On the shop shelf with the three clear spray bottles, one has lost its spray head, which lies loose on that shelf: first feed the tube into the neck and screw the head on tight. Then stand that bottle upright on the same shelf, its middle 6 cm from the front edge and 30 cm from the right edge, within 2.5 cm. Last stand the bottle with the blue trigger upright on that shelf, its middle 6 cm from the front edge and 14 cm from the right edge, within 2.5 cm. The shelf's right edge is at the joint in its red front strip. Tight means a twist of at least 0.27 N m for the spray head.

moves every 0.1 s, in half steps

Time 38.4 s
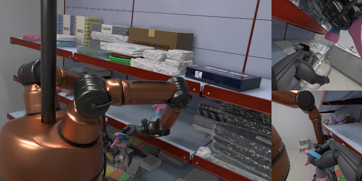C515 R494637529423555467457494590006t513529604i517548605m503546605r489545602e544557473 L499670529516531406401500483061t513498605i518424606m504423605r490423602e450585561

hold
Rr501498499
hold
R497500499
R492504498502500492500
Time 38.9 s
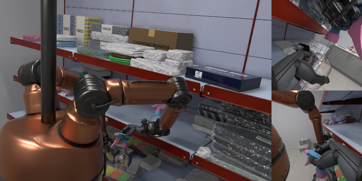C515 R494637529424555467457494590006t513529604i517548605m503546605r490545602e544557473 L499670529516531406401500483061t513498605i518424606m504423605r490423602e450586561

R486510497505500485500
R484512496508500482500 Lt502467496
R482512497507500480500
R484514496509500476500
R485518495510500473500
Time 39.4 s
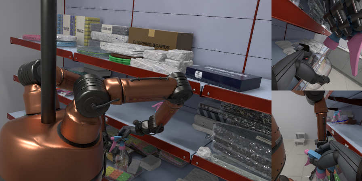C515 R490641528435570471455495589006t513529604i517548605m503546605r490545602e544553473 L499670529516531406401500483061t513498605i518424606m504423605r490423602e450586561

R491514496505500481500
R496508498
R500506500
hold
R504500502
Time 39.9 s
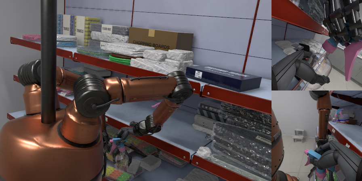C515 R489644528441576472455497589006t513529604i517548605m503546605r490545602e544552473 L499670529516531406401500483061t513498605i518424606m504423605r490423602e450586561

R505498501500500504500
R508498502497500511500
R511496503494500517500t499515494
R512496504493500523500
R512500504491500524500
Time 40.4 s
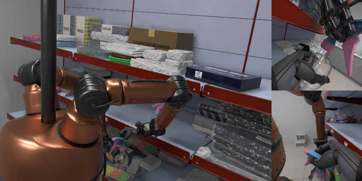C515 R492643529430565469456495590006t513529604i517548605m503546605r490545602e544556474 L499670529516531406401500483061t513498605i518424606m504423605r490423602e450585561

R508504502493500520500
R504506500497500514500
R502504499498500508500
hold
hold
hold
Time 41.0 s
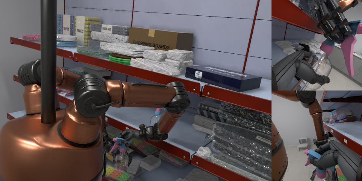C515 R493644529425557467456493590006t513529604i517548605m503546605r490545602e543562474 L499670529516531406401500483061t513498605i518424606m504423605r490423602e450586561

R500502500 L499500498500498500500
R500504500 L497500499500486500500t500467496
R500506500 L498498501498470501500
L498498501498448501500
R497504499 L497500499500428500500
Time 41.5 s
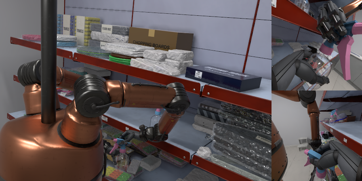C515 R493645529425557467456493590006t513529604i517548605m503546605r490545602e543563475 L500670530543530415411499454061t512498605i518424606m504423605r490423602e444585565

L497498499500416500500e438526525
Rt500511496i500495498m501496498r500499499 L498498497498414501500
Rt500504499i500498499m500498499r500499500 L499498498499416503500
Rt500499500i500501500m500501500r500501500 L499500498499422503500t504467496
Rt500497500i500503500m499503500r500503500 L499500498499442503500
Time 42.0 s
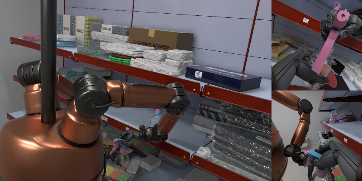C515 R493645529425557467456493590008t513528604i517549605m503547605r490546602e543563475 L501670531588530464462498407061t511498605i518424606m504423605r490423602e430598566

Rt500495500i500505500m500505500r500504500 L499500498499466503500
R500498500t500484500i500516500m500516500r499519500 L500500500500484500500
R503492501t500483500i500514500m500513500r500517500
R507482503t500490501i500510500m500512500r500512500
R510472506502500499500t500498501r501505500
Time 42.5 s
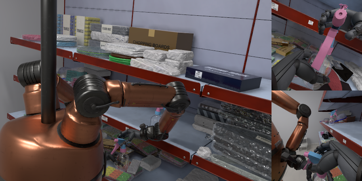C515 R494643529425557467456493590039t513512604i517564605m503563605r489564602e543562474 L501670532593530478478497402061t513498605i518424606m504423605r490423602e428603563

R513464506508496498500
R514460503519488496500t500502500r500501500
R508464498541472490500
R499470491559456486500
R489476481566442486500
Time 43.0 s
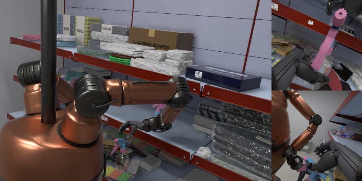C515 R496634529438574473434469568038t513514605i517564605m503565605r489565602e544557472 L501670532593530478478497403061t513498605i518424606m504423605r490423602e429603563

R482478474567434483500
R477480469561428482500
R475484470556424481500
R481490479550420479500e480460537
R486494488544418476500
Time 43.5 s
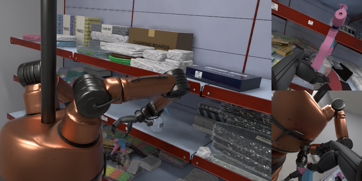C515 R492631523468594486407466486038t513514605i517564605m503565605r489565602e542549477 L501670532593530478478497403061t513498605i518424606m504423605r490423602e428603563

R492496495537414473500
R496498500531412474500
R499500505524410474500
R503502510518410475500 Lt500467496m500510499
R509504511513408483500
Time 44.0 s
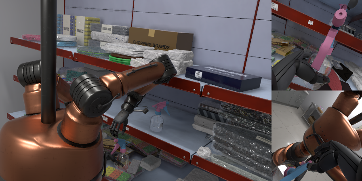C515 R493631524498600497450496414038t513514605i517564605m503565605r489565602e530540493 L501670532593530478478497403061t513498605i518424606m504423605r490423602e429603563

R513504513507406491500
R514504515502406496500
R512506516499410498500
R510504513499432498500
R507502508500456500500
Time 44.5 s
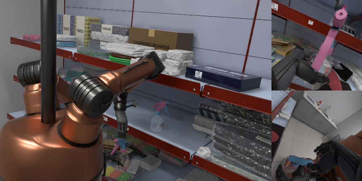C515 R497632528501600498524498403038t513514605i517564605m503565605r489565602e519539504 L501670532593530478478497403061t513498605i518424606m503423605r490423602e429603563

R504500502500478500500
R500500500500492500500
R500500500500498500500
hold
hold
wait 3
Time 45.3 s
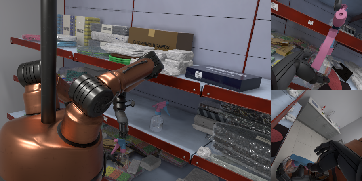C515 R497632529501600498531498405038t513514605i517564605m503565605r489565602e518539505 L501670532593530478478497403061t513498605i518424606m503423605r490423602e428603563

L502498499
R501500497
hold
hold
hold
